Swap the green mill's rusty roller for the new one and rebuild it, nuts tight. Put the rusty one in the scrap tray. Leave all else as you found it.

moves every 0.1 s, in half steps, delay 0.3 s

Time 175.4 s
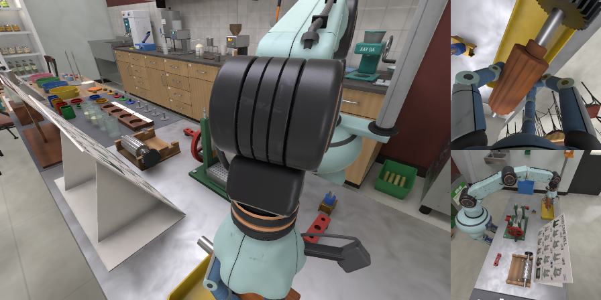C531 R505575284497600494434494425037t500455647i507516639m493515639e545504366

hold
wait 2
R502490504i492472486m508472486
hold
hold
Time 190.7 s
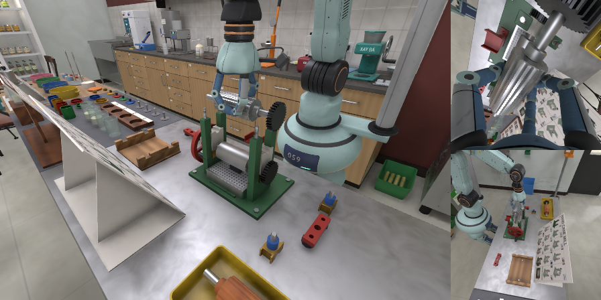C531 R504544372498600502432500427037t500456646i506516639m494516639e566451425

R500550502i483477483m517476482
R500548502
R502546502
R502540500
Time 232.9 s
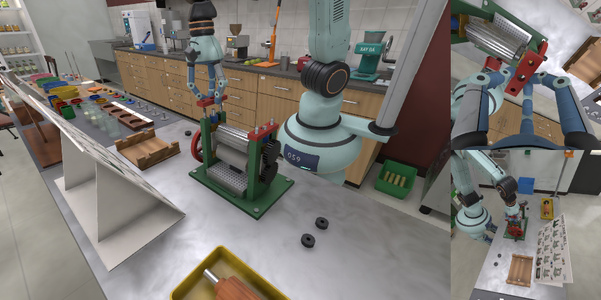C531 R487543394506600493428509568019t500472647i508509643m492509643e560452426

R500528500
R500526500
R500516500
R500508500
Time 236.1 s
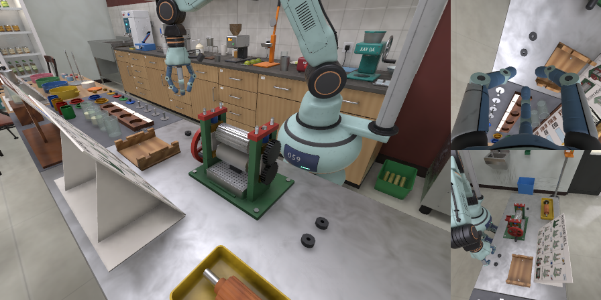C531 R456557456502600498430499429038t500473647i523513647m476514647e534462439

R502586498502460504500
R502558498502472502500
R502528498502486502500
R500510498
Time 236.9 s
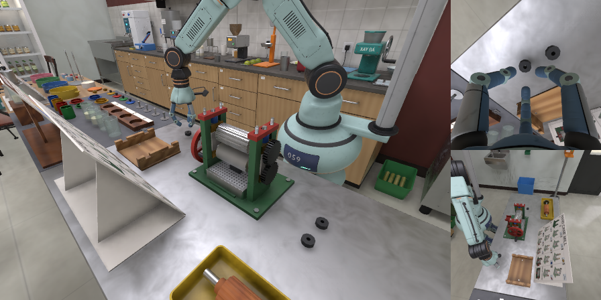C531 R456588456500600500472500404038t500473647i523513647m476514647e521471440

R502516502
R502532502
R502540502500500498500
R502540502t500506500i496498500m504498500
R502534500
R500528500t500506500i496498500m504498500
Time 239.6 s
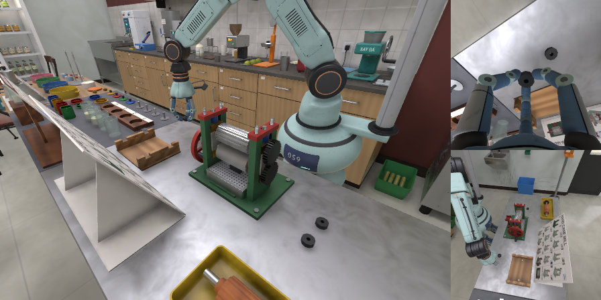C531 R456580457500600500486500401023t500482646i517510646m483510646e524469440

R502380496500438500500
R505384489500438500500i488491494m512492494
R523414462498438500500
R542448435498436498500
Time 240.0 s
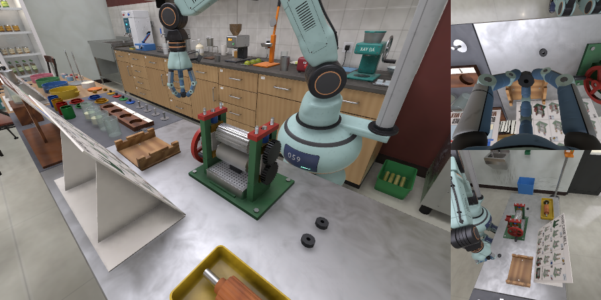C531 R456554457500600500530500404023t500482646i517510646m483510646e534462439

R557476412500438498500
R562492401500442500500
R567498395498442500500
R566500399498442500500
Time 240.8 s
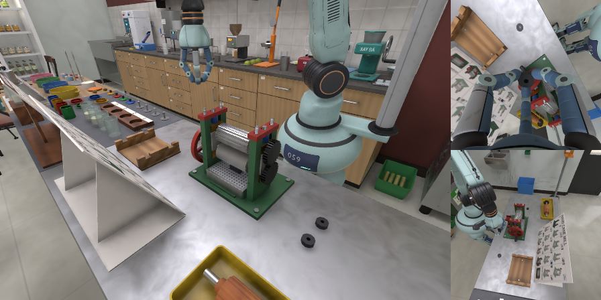C531 R477537424499600500594501467023t500482646i517510646m483510646e559452430

R547500427498458500500
R532500449498470498500
R515502476498486498500
R503502490
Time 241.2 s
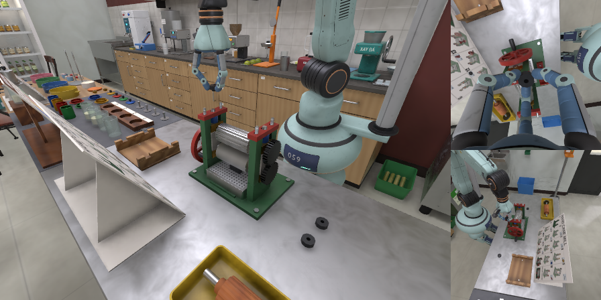C531 R491537403499600500600501508023t500482646i517510646m483510646e569450430

hold
R500500500
Rm511491494
hold
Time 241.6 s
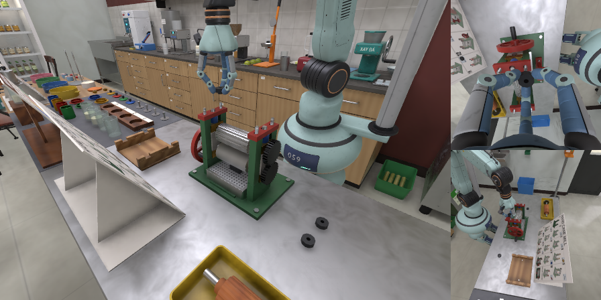C531 R494537398500600500598500518023t500482646i517510646m483510646e570449430

hold
R500514498
R500526498
R500526498
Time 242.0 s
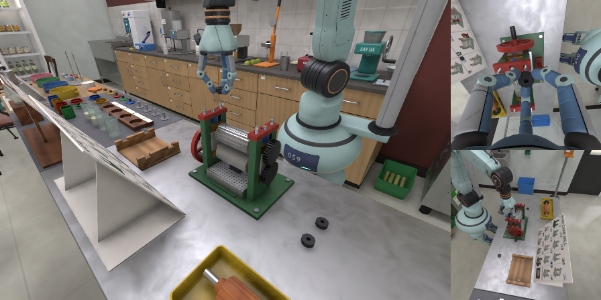C531 R494537398500600500598500518023t500482647i517510646m482510646e570449430

R500522500
R500516500
R498508500
R500506500
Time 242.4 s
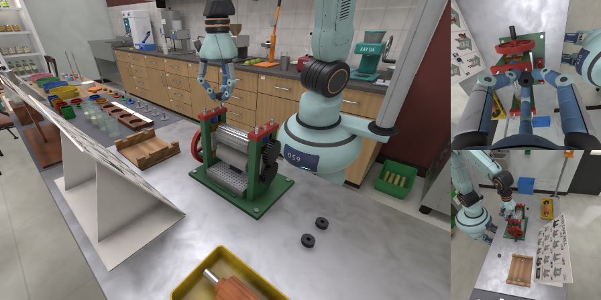C531 R494542398500600500598500517023t500482647i517510646m482510646e569450429

R500508500
R500506500
hold
hold
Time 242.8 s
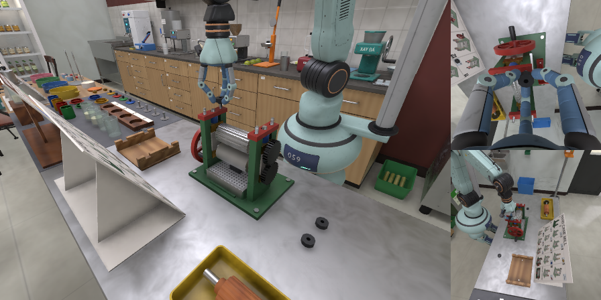C531 R494544398500600500598500517023t500482647i517510646m482510646e568450429

R500506500
R500512500
R500512500
R500506500502508500500
R500504500502550500500
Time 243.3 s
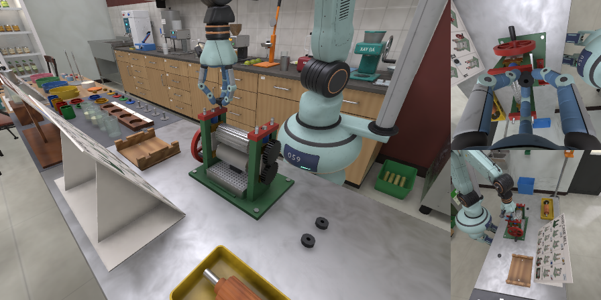C531 R494545398500600500598500517023t500482647i517510646m482510646e568450429

R500504500500594500500
R500504500500616500500
R500504500500620500500
R500504498500620500500
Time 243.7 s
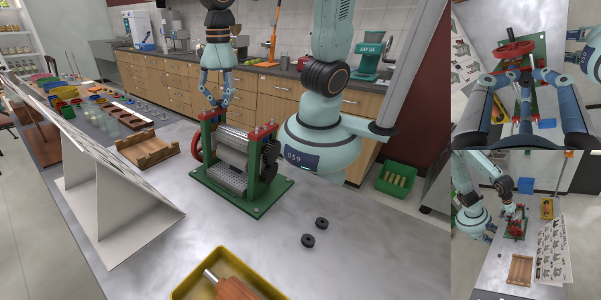C531 R494546398500600500600500502023t500482646i517510646m482510646e567450429

R500504498502620500500
R500504500502618500500
R500504500500618500500
R500504500500622500500
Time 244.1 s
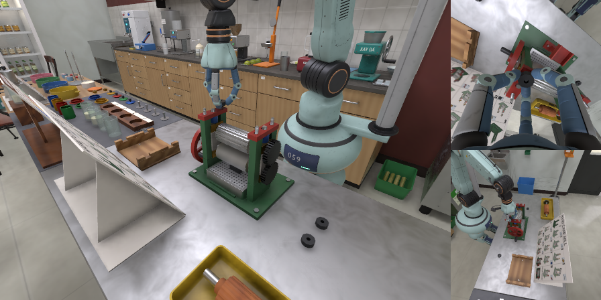C531 R494546398499600500565500424023t500482646i517509646m483510646e568450429

R498504500500622500500
R498504498500622500500
R500504500500620500500
R500504500500620500500
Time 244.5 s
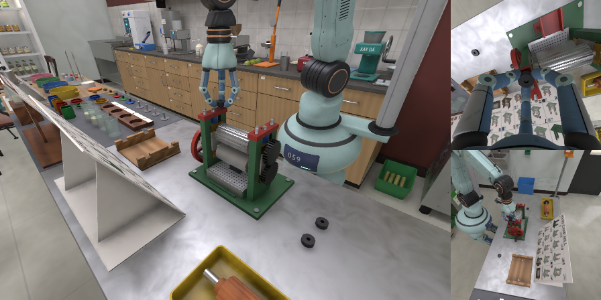C531 R494546398499600500482500402023t500482646i517509646m483510646e568450429

R498504500500620500500
R498504500500622500500
R500504500500620500500
R500504500502620500500
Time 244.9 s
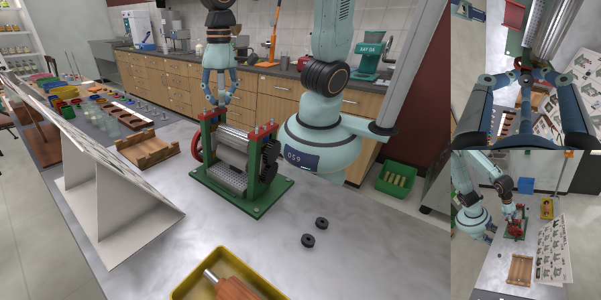C531 R494546398500600500412500453023t500482646i517509646m483510646e568450429

R500504500502620500500
R500504500500620500500
R500502502500620500500
R500502502502618500500
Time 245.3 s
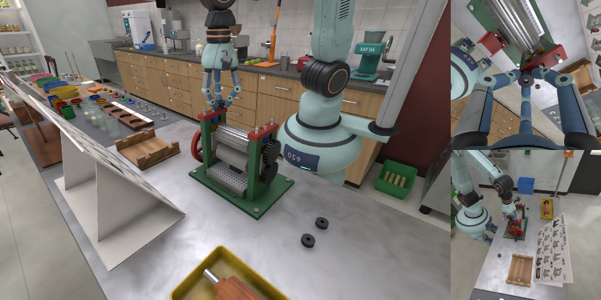C531 R494547397500600500409500541023t500482646i517509646m483510646e567450429

R500504500502620500500
R500504500500622500500
R500502500500620500500t500509496i490495495m508493496
R500502500502620500500t500503499i497498499m503498499
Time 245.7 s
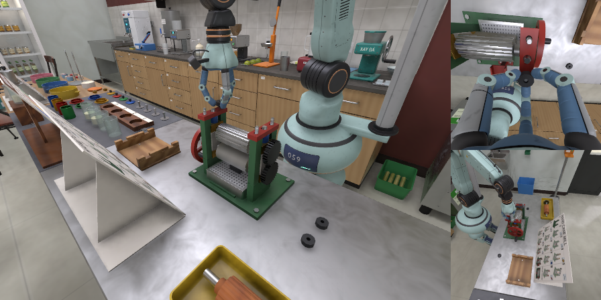C531 R494547397500600500474500597023t500482647i518509646m483510646e567450429

R500504500502612500500t500499500i501500500m499501500
R500504500500570500500t500497500i503501500m497501500
R500502500500526500500t500495500i504502500m496502500
hold
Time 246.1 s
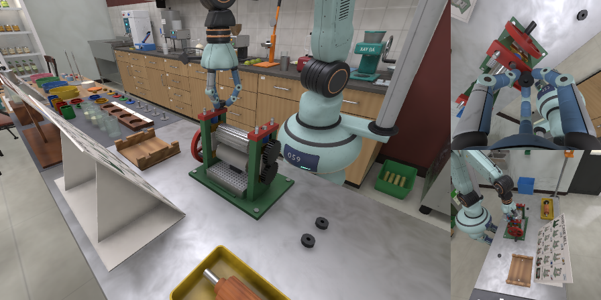C531 R494547397499600500560500580023t500482647i518510646m482510646e567450429

R500500500i501501500m499500500
R500500500500492500500
R500500500500450500500t500498500
R500500500500406500500
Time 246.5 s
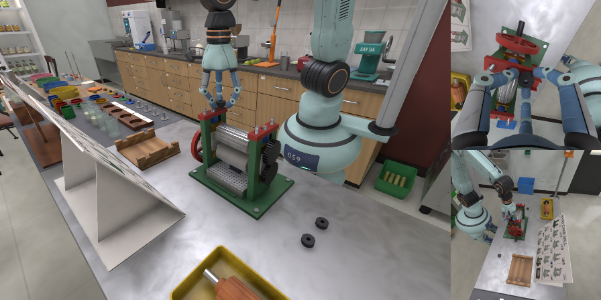C531 R494547398499600500582501558031t500478646i521511646m479512646e567450429

R500500500500386500500
R500500500500382498500t500498501
R500500500500380498500t500498501
R500500500498382500500t500499500i500501500m500501500
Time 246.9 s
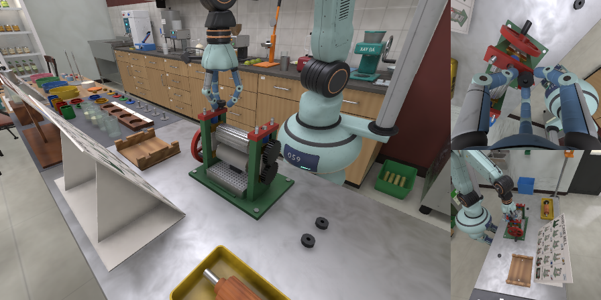C531 R494547398499600500555500583032t500477646i521511646m479512646e568450429

R500500500498382500500m499501500
R500500500500380500500
R500500500500382500500
R500500500500382500500
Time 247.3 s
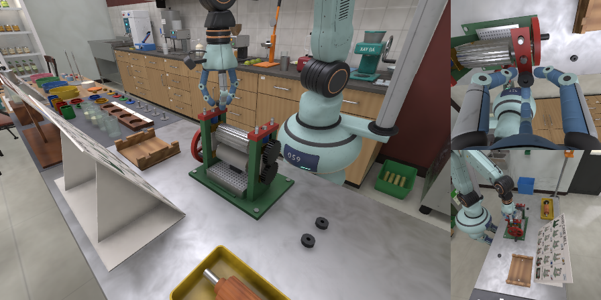C531 R494547398500600500470500595033t500475647i521512646m479512646e567450429

R500500500500382500500i501500500
R500500500498382498500
R500500500498382498500
R500500500500382500500
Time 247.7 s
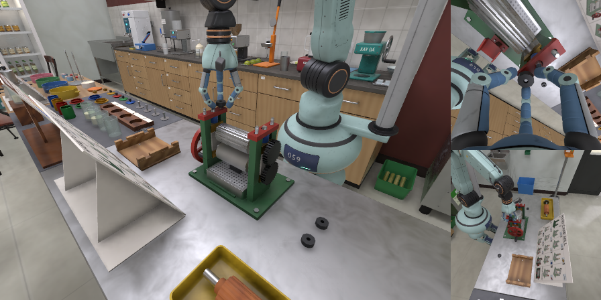C531 R494547398499600500407499535034t500475646i521512646m478513646e568450429

R500500500500380500500
R500500500500382500500
R500500500500382500500
R500500500500380500500
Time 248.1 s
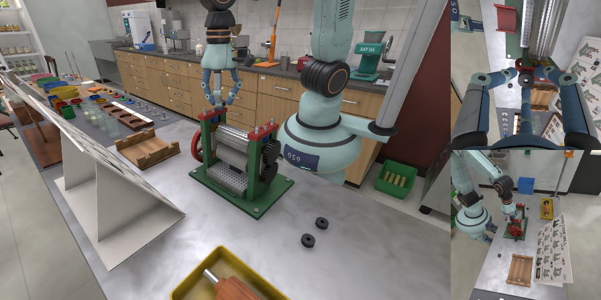C531 R494547398500600500414500449035t500475646i522512646m478513646e567450429

R500500500500382500500
R500500500500380500500
R500500500500380500500
R500500500500382500500t500504500i496498500m503498500
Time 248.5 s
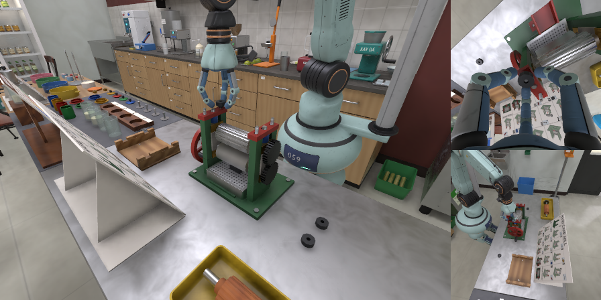C531 R494547398500600500486500401035t500475646i522512646m478513646e567450429

R500498500500382500500
R500498500500388500500t500504500i496498500
R500500500500432500500t500504500i496498500m503498500
R500500500500474500500t500505500i496498500m503498500
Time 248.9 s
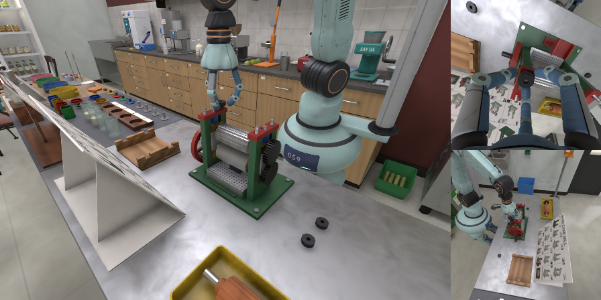C531 R494547398499600500568501427033t500476646i522512646m479512646e568450429

Rt500499500i496498500m499501500
Rt500503498i496497498m504498498
R500502498500510500500t500508496i491494495m510495495
R500502498500550500500
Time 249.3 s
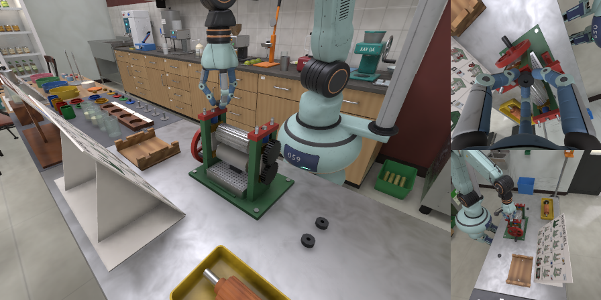C531 R494547398499600500596501473025t500480647i517510647m481510646e568450429

R500500500500594500500
R500500500500616500500i490496495m508495497
R500500500500618500500t500509496i488495494m509494496
R500500500500618500500t500510496i487494493m510493495
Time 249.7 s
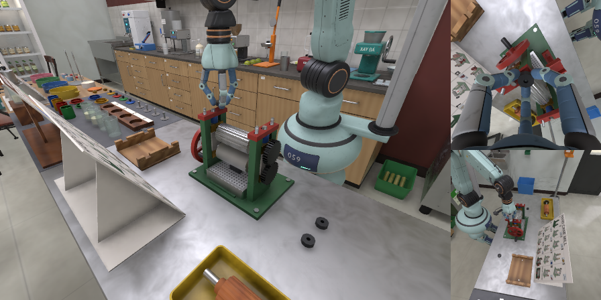C531 R494547398499600500591501458023t500480646i517509646m483510645e568450429

R500500500500618500500m511493494
R500500500500618500500t500510496
R500500500500620500500
R500500500500620500500
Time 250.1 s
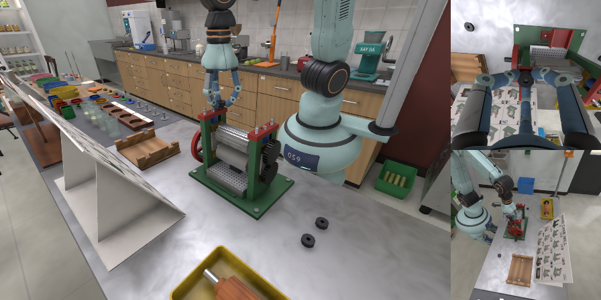C531 R494547398500600500525500403023t500481646i517509646m483510646e567450429

R500500500500618500500
R500500500500620500500
R500500500500620500500
R500500500500618500500
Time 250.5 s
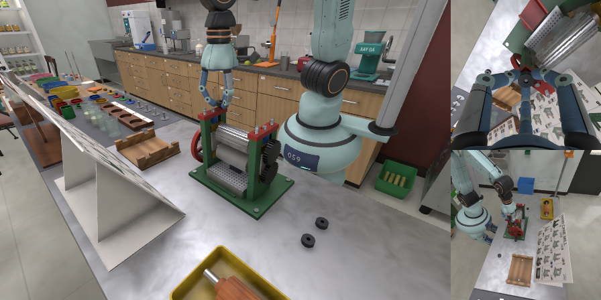C531 R494547398500600500440500420023t500481646i517509646m483509645e567450429

R500500500502620500500
R500500500502618500500
R500500500500618500500
R500500500500616500500
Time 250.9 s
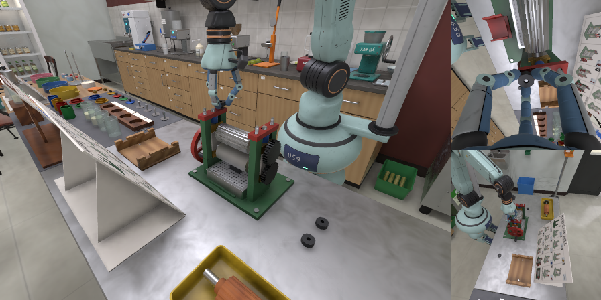C531 R494547398500600500400500498023t500481646i517509646m483510645e567450429

R500500500500620500500
R500500500500620500500
R500500500502618500500
R500500500502618500500
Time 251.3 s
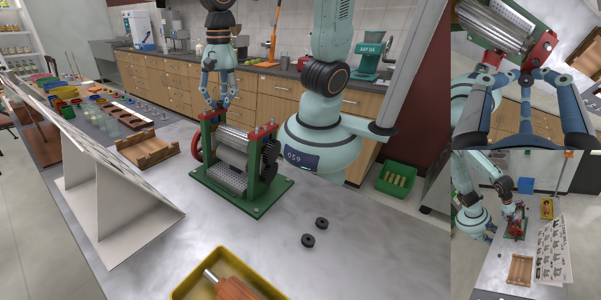C531 R494547397500600500435500576023t500481646i517509646m483510645e567450429

R500500500502618500500t500507497i490495495m508495496
R500500502500620500500t500502499i496498499m503498499
R500500500500602502500t500499500i501500500m499501500
R500500500502520500500t500497500i503502500m497501500
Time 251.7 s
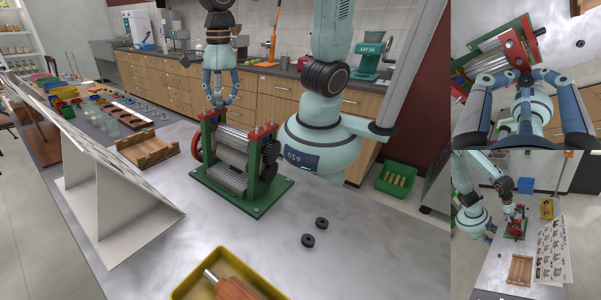C531 R494547397500600500520500598023t500481646i517509646m483510645e567450429

R500500500500430500500t500497500i503502500m497501500
R500500500500390500500
R500498500500380500500m499501500
R500500500500380500500t500498500i501501500
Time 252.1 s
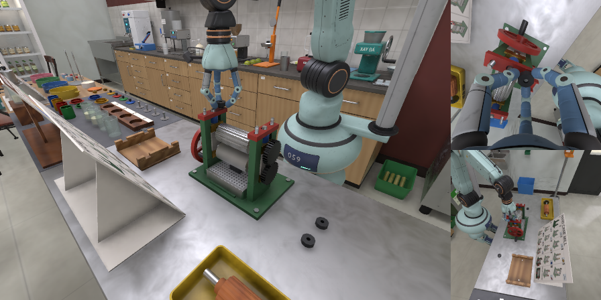C531 R494547398500600500570500571027t500479646i519510646m481510646e567450429

R500500500498382500500i501501500
R500500500498382500500i501501500m499501500
R500500500500382500500i501501500m499501500
R500500500500382500500m499501501
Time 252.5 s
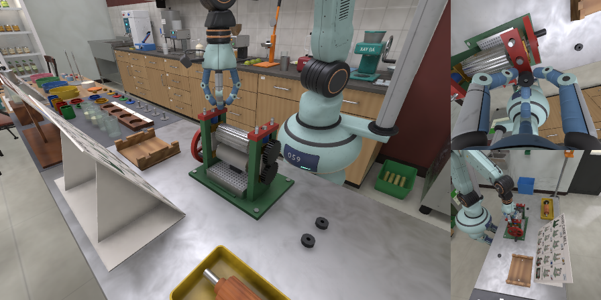C531 R494547398499600500492500600031t500476646i521511646m479511646e567450429

R500500500500382498500
R500500500500380498500
R500500500500382500500
R500500500498382500500t500499501
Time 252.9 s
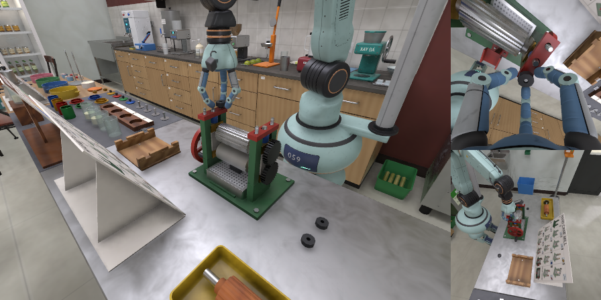C531 R494547397499600500417499556034t500475646i522512646m478512646e568450429

R500500500498382500500
R500500500500382500500
R500500500500380500500
R500500500500380500500
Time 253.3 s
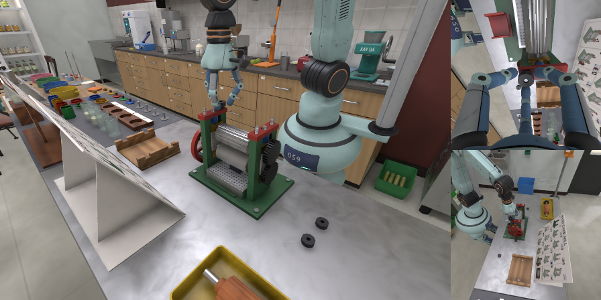C531 R494547397500600500405500470034t500475646i521512646m478513647e567450429

R500500500500384500500
R500500500500380500500
R500500500500382500500
R500500500500382500500
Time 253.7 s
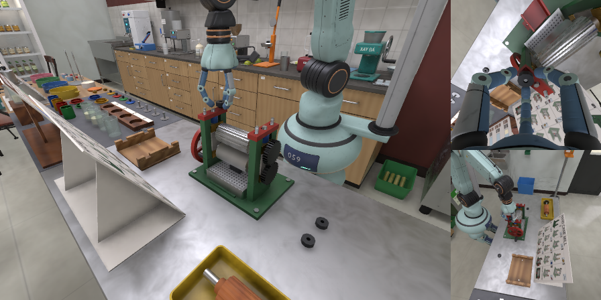C531 R494547398500600500464500407035t500474647i522512646m478513647e567450429

R500500500500382500500t500506499i497498500m504498500
R500500500500384500500m504498500
R500500500500388500500t500506500i496498500m505498500
R500500500500430500500t500504500i496498500m505498500
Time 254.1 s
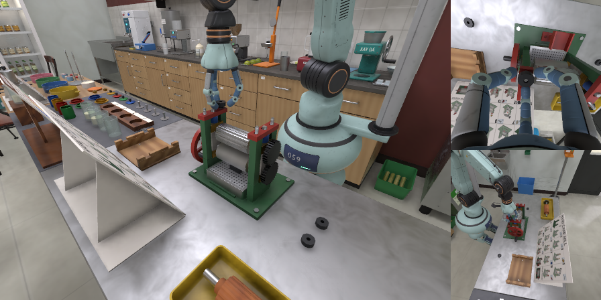C531 R494547398500600500552500414034t500474647i522512646m478512647e567450429

R500500500500476500500t500499500i496498500m505497500
Rt500503499i498499499m503498499
Rt500507497i493496496m508496495
R500502500500508500500t500512495i489493494m513493493
